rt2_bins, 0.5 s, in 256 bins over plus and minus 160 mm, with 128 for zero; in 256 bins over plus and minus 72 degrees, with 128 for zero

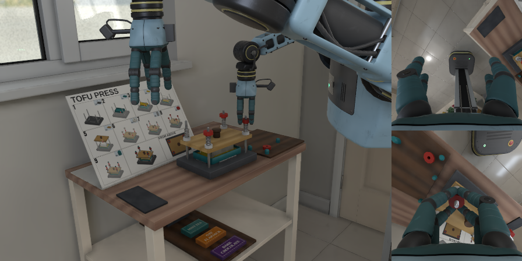R 300 -397 146, 0 0 -100, 6 100 0, 0, tips 19 -6 131, 19 7 131, -19 8 132, -19 -8 132. L 495 86 347, 0 0 -100, 0 -100 0, 112, tips 19 66 131, 19 -66 131, -19 -66 131, -19 66 131. Base. Camera 334 778 489, 11 -95 -31, -99 -10 -3

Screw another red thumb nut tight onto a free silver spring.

0 128 128 128 128 129 97 209 128 114 129 128 141 130 128 142 129 128 114 129 128 128 128 128 128 128 0 128 128 128 128 128 128 128 128 128 128 128 128 128 128 128
